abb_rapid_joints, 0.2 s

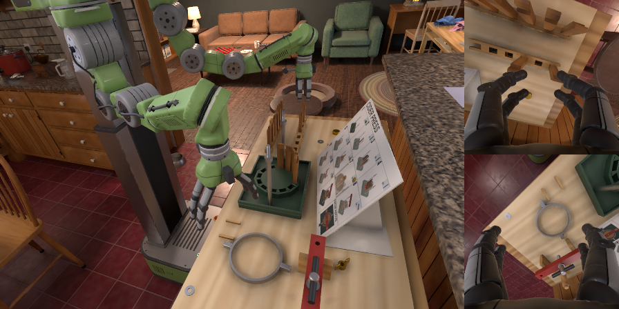R joints 24 0 87 23 124 143 46, 509 -390 232, 0 0 -100, 60 80 0, 126, tips 18 -74 147, 18 74 147, -18 74 147, -18 -74 147. L joints 19 21 41 51 61 -148 -33, 578 360 183, 1 -1 -100, -26 97 -1, 47, tips 18 31 147, 18 -31 146, -18 -31 147, -18 31 147. Torso joints 745. Base. Camera 716 -755 668, -35 74 -58, 93 35 -11
T_ROB_R: MoveAbsJ [24.4,0.0,87.3,23.3,123.7,143.3,46.0], vmax, fine, tool0;
T_ROB_R: g_MoveTo 126.1;
T_ROB_R: Set_thumb [18.4,-73.9,146.7];
T_ROB_R: Set_index [18.4,73.7,146.7];
T_ROB_R: Set_middle [-18.4,73.7,146.7];
T_ROB_R: Set_ring [-18.4,-73.7,146.7];
T_ROB_L: MoveAbsJ [18.5,21.0,41.5,50.7,61.5,-148.4,-32.6], vmax, fine, tool0;
T_ROB_L: g_MoveTo 46.6;
T_ROB_L: Set_thumb [18.4,31.3,146.7];
T_ROB_L: Set_index [18.4,-31.3,146.5];
T_ROB_L: Set_middle [-18.4,-30.8,146.6];
T_ROB_L: Set_ring [-18.4,31.1,146.8];
Set_torso [745.0];
Set_base [0.0,0.0,0.0];

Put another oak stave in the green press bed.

T_ROB_R: MoveAbsJ [24.4,0.1,87.1,23.3,123.7,143.2,46.0], vmax, fine, tool0;
T_ROB_R: Set_index [18.4,73.6,146.7];
T_ROB_R: Set_middle [-18.4,73.6,146.7];
T_ROB_R: Set_ring [-18.4,-73.6,146.7];
T_ROB_L: MoveAbsJ [22.2,23.4,32.6,55.3,57.3,-144.1,-52.0], vmax, fine, tool0;
T_ROB_L: g_MoveTo 46.3;
T_ROB_L: Set_thumb [18.4,31.5,146.6];
T_ROB_L: Set_index [18.4,-31.0,146.4];
T_ROB_L: Set_middle [-18.4,-30.3,147.0];
T_ROB_L: Set_ring [-18.4,31.3,146.8];
Set_base [-0.1,-0.2,0.0];
